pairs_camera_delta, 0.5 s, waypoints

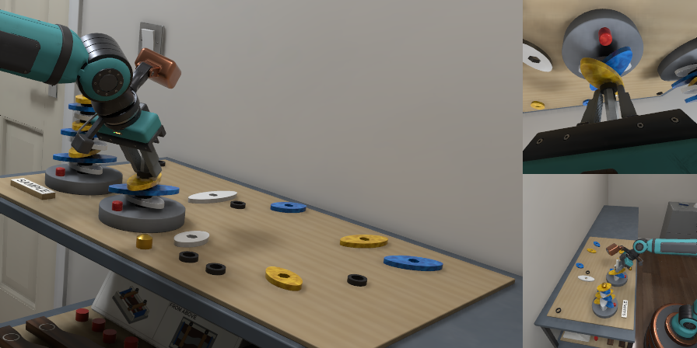R -199 -13 1305, 21 67 71, -87 -21 45, 27. Base. Camera 417, 11 -97 -23

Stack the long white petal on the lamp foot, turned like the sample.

position x=+1 y=-5 z=-2 rotation rx=-0.1 ry=+0.0 rz=+0.0 grip=+31
